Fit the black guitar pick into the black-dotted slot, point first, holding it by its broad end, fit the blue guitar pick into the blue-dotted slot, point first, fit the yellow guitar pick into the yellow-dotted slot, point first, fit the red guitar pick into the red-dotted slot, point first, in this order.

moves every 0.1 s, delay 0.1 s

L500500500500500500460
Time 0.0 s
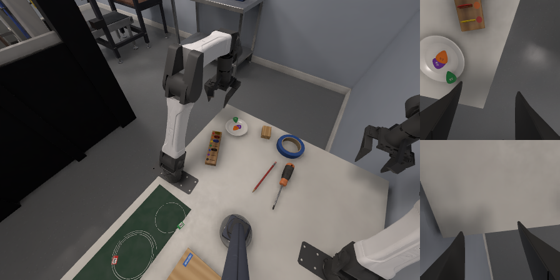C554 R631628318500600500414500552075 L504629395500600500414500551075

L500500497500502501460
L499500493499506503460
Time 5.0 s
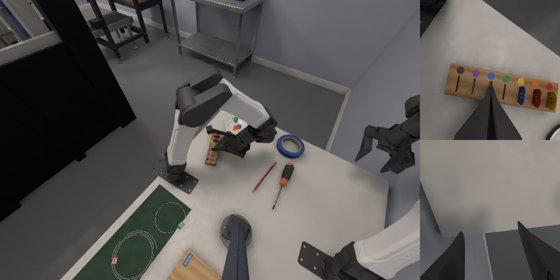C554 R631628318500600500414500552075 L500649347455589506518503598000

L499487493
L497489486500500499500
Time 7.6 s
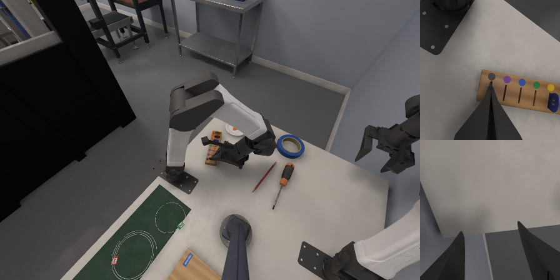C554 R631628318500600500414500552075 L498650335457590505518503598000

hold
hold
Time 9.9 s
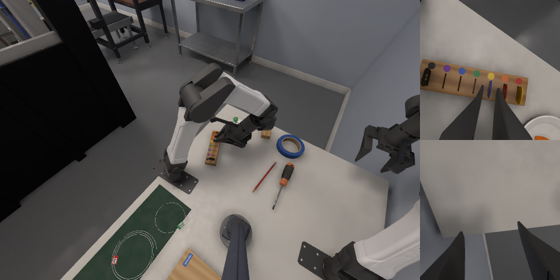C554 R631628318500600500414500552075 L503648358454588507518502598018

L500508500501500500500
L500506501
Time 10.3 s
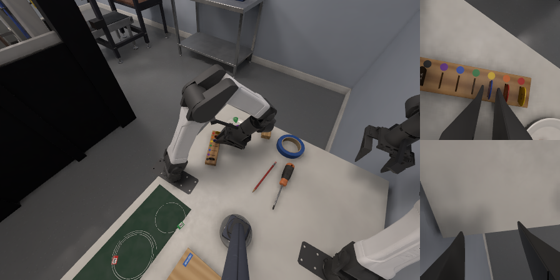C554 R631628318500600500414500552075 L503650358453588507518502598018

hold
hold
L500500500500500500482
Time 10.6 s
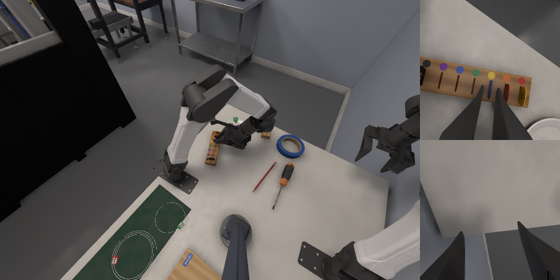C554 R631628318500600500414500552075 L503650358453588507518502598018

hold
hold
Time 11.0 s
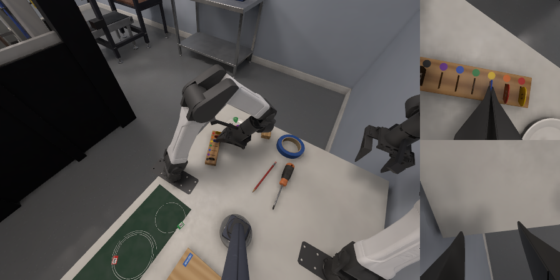C554 R631628318500600500414500552075 L503650358453588507518502598000

L499494500
L499489501
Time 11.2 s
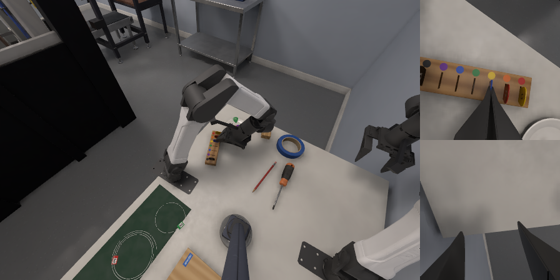C554 R631628318500600500414500552075 L503650358453588507518502598000

L500486500
L500486496
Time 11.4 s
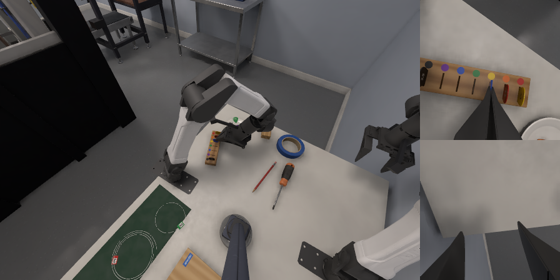C554 R631628318500600500414500552075 L503648358453588507518502598000

L498487490499500499500
L496491483
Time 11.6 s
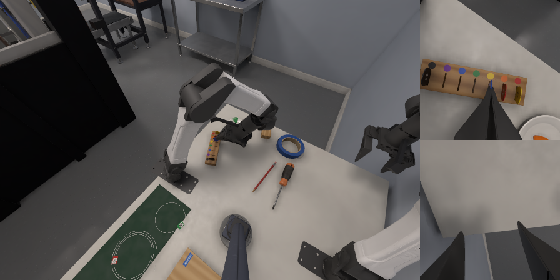C554 R631628318500600500414500552075 L503646358454588507518502598000

L495496477499500498500
L495501475
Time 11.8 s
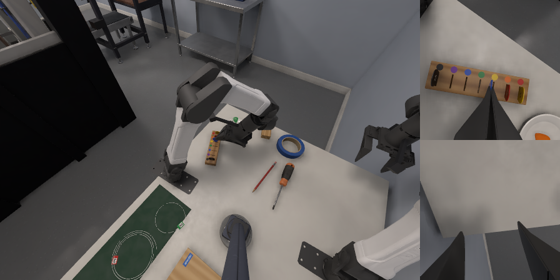C554 R631628318500600500414500552075 L502644355454589507519502598000

L496503478
L498506485500500499500
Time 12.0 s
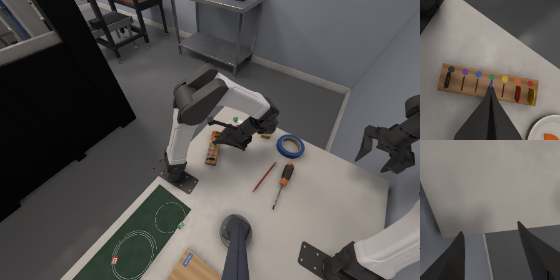C554 R631628318500600500414500552075 L501644350455589506519503598000

L499507492
L500507497
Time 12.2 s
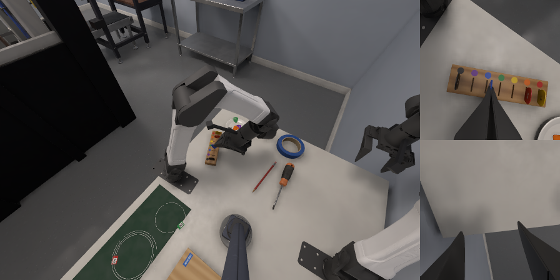C554 R631628318500600500414500552075 L501645347456589506519503598000

hold
hold
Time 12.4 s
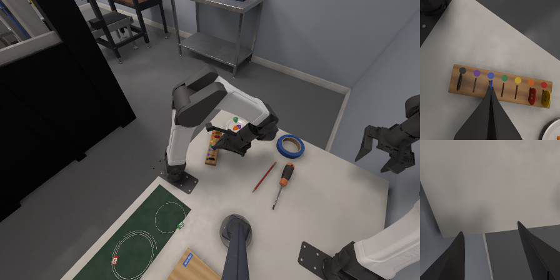C554 R631628318500600500414500552075 L501646346456590506519502598000

hold
L499504500500499500500
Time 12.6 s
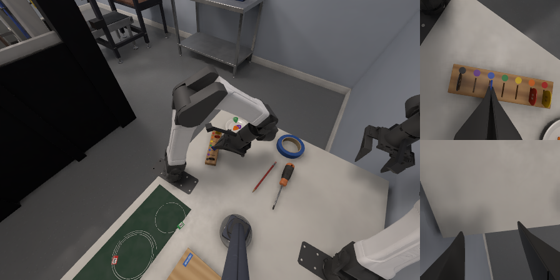C554 R631628318500600500414500552075 L501646347456590506519502598000

L499507501
hold
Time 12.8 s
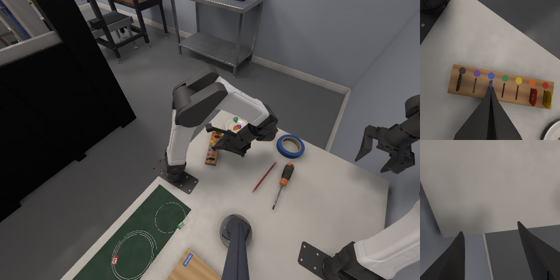C554 R631628318500600500414500552075 L500647347456590506518502598000

L500503501
hold
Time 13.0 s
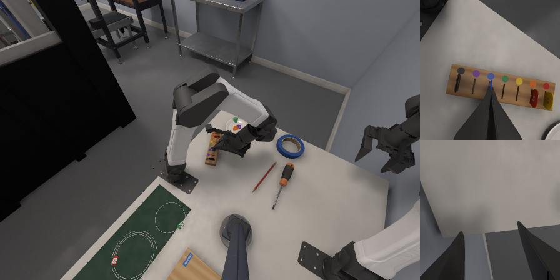C554 R631628318500600500414500552075 L500648347456590506518502598000

hold
hold
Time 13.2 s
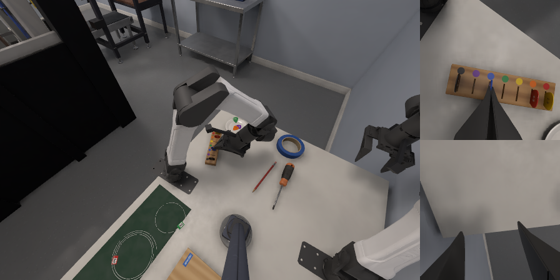C554 R631628318500600500414500552075 L500648347456590506518502598000

L500504500
L500507500
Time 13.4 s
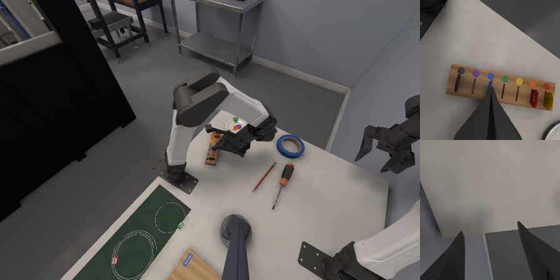C554 R631628318500600500414500552075 L500648347456589506518502598000

L501508499499500499500
L501506499
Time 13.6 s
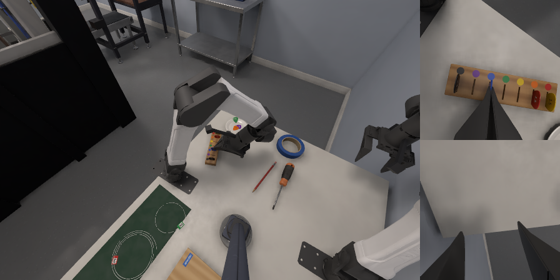C554 R631628318500600500414500552075 L500649347456590506518502598000

hold
L500502500
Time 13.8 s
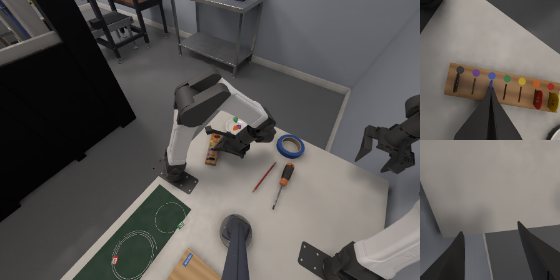C554 R631628318500600500414500552075 L500650347456590506518503598000

hold
hold
L501501500500500500518
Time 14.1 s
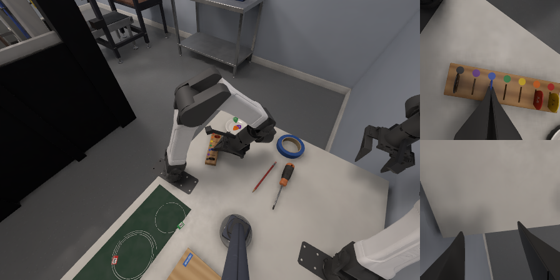C554 R631628318500600500414500552075 L500650347456590506518503598000

hold
hold
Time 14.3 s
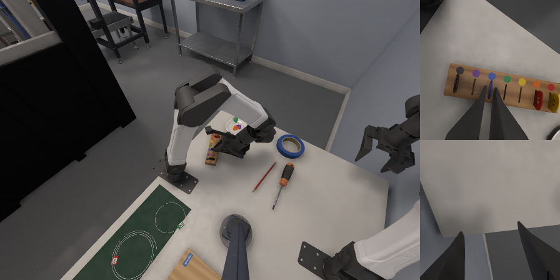C554 R631628318500600500414500552075 L500650347456590506518503598018

hold
L501498500
L501491500
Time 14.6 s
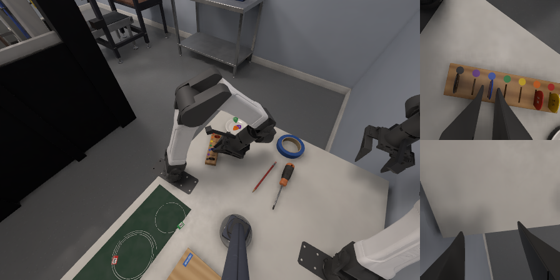C554 R631628318500600500414500552075 L500650347456590506518503598018

L501486505
L502483512501500501500
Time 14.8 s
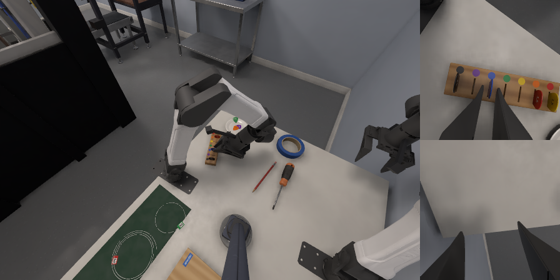C554 R631628318500600500414500552075 L500649347456590506518502598018

L503487522
L505492532
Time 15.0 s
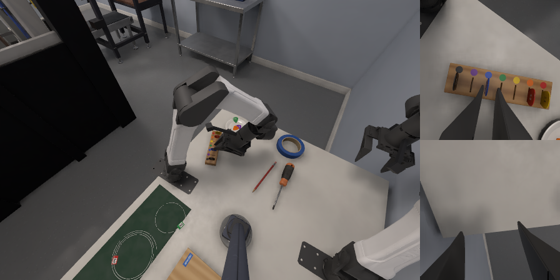C554 R631628318500600500414500552075 L501646349456590506518502598018

L507497537500500502500
L507499537
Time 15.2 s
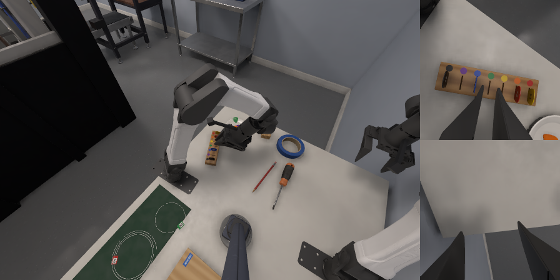C554 R631628318500600500414500552075 L502644354456589507518502598018

L506500533
L505500527501500501500
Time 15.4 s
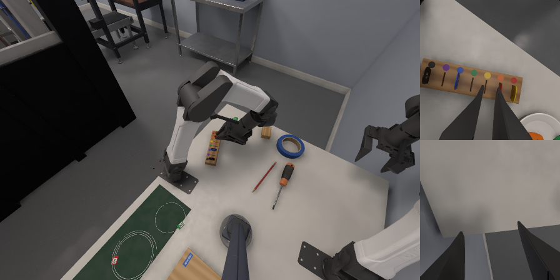C554 R631628318500600500414500552075 L503644361455589507518502598018

L503503519
L502506511
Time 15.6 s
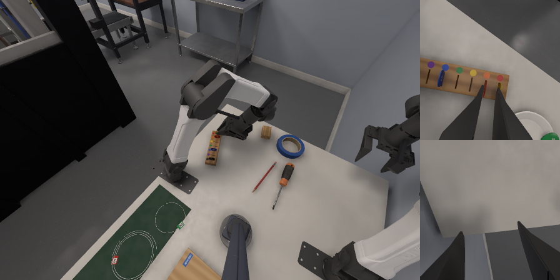C554 R631628318500600500414500552075 L504644366454589507518501598018

L500506506
hold
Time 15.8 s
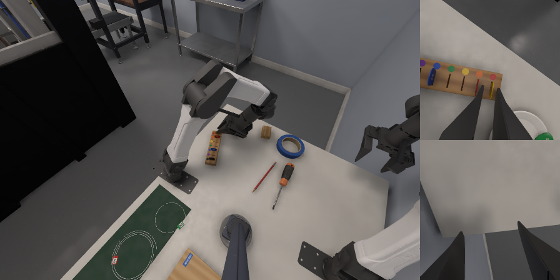C554 R631628318500600500414500552075 L505645369454588507518501598018

L500501501
hold
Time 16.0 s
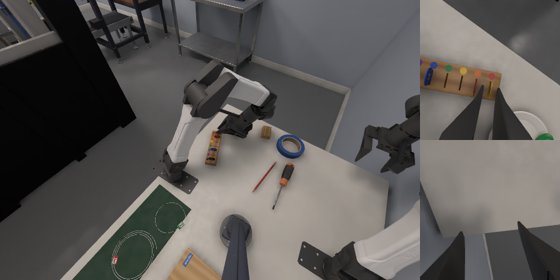C554 R631628318500600500414500552075 L505646369454588507518501598018

hold
L500504501500501500500
L501507501
L501509501
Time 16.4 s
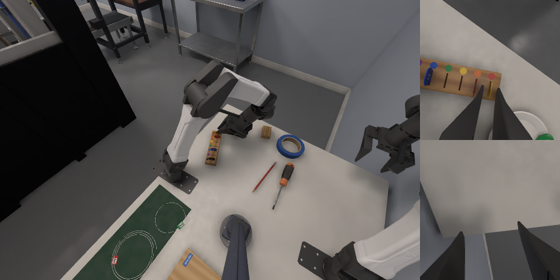C554 R631628318500600500414500552075 L505647369454588507518501598018

L500509501499500499500
L499508501
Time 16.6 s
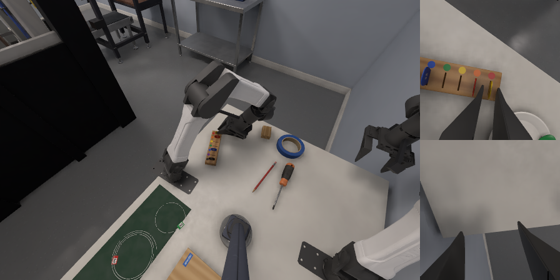C554 R631628318500600500414500552075 L505648369454589507518501598018

L500506501
L500504500
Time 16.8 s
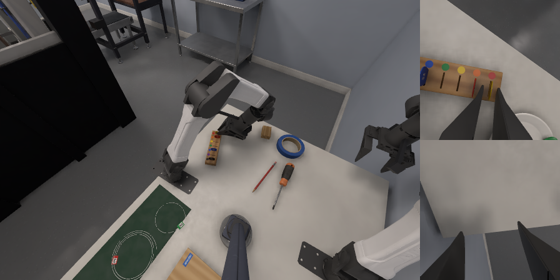C554 R631628318500600500414500552075 L505650370455589507518502598018

L500502500
hold
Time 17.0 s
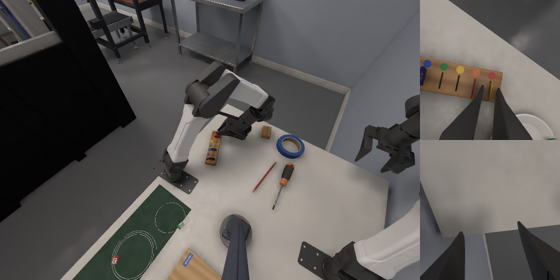C554 R631628318500600500414500552075 L505650370455589507518502598018

hold
L500501500500501500482
hold
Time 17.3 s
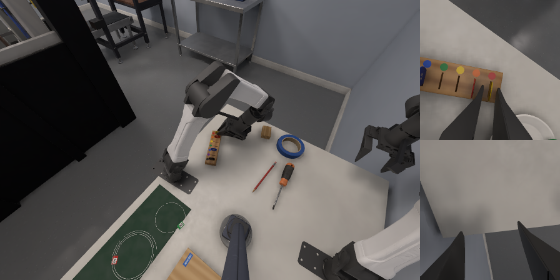C554 R631628318500600500414500552075 L505650370455589507518502598018

hold
hold
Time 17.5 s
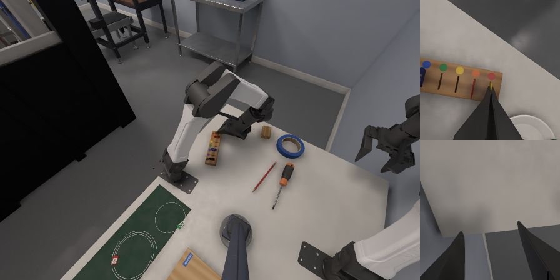C554 R631628318500600500414500552075 L505651370455589507519502598001

L501498500
L501494500
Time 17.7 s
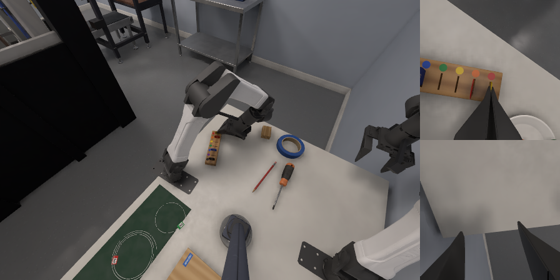C554 R631628318500600500414500552075 L505651370455589507519502598000

L500489500
L500487500
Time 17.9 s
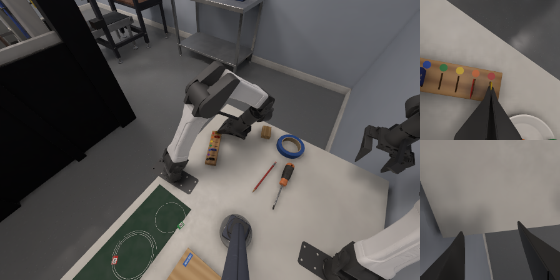C554 R631628318500600500414500552075 L505650370455589507519502598000

L500484499
L500480498
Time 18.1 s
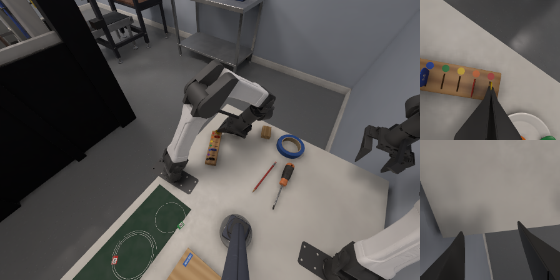C554 R631628318500600500414500552075 L505647370455589507519502598000

L499481491
L496486481499500499500
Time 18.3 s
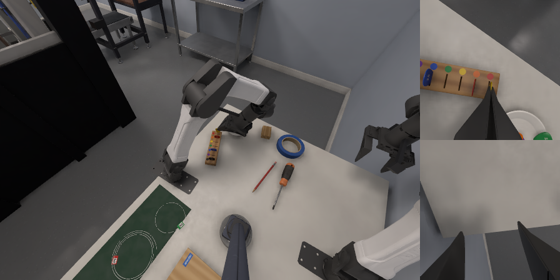C554 R631628318500600500414500552075 L505644369455589507519502598000

L495494474
L494502473500499499500
